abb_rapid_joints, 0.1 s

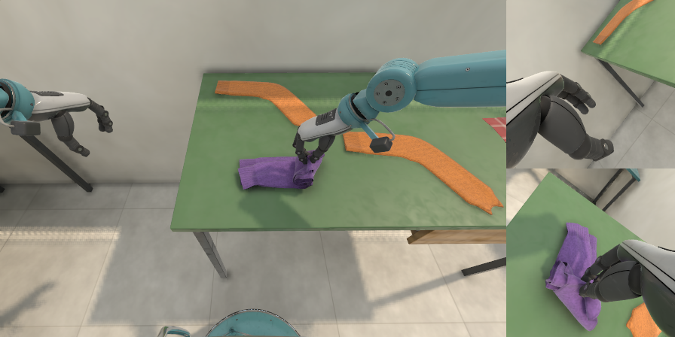R joints 115 42 -122 104 105 -36 -17, 495 -140 870, -4 -11 -99, 35 93 -11, 0, tips 16 47 124, 23 61 126, 4 59 124. L joints 60 76 -47 118 68 -64 27, 501 339 933, 0 0 -100, -97 25 0, 56, tips 15 -11 124, 21 -82 125, 4 -82 125. Torso joints 242. Base. Head 0 54. Camera 167 0 1286, 58 0 -81, 0 -100 0
T_ROB_R: MoveAbsJ [115.2,41.9,-122.2,104.5,105.0,-36.4,-17.5], vmax, fine, tool0;
T_ROB_R: g_MoveTo 0.0;
T_ROB_R: Set_thumb [15.9,47.0,124.2];
T_ROB_R: Set_index [22.6,61.0,125.5];
T_ROB_R: Set_middle [3.7,59.3,124.1];
T_ROB_L: MoveAbsJ [60.4,76.0,-47.0,118.0,68.1,-63.8,26.6], vmax, fine, tool0;
T_ROB_L: g_MoveTo 55.7;
T_ROB_L: Set_thumb [15.3,-11.2,124.1];
T_ROB_L: Set_index [21.1,-82.0,125.3];
T_ROB_L: Set_middle [4.0,-81.8,125.1];
Set_torso [242.3];
Set_base [0.0,0.0,0.0];
Set_head [0.0,54.3];

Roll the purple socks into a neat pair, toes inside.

T_ROB_R: MoveAbsJ [114.0,30.6,-119.6,96.8,108.3,-44.4,-21.1], vmax, fine, tool0;
T_ROB_R: Set_thumb [18.5,71.2,112.8];
T_ROB_R: Set_index [20.5,43.5,118.9];
T_ROB_R: Set_middle [4.2,53.0,121.4];
T_ROB_L: MoveAbsJ [60.3,76.0,-47.1,118.0,68.1,-63.7,26.6], vmax, fine, tool0;
T_ROB_L: g_MoveTo 55.9;
T_ROB_L: Set_thumb [15.4,-10.9,124.2];
T_ROB_L: Set_index [20.4,-82.4,125.1];
T_ROB_L: Set_middle [4.0,-82.0,125.0];
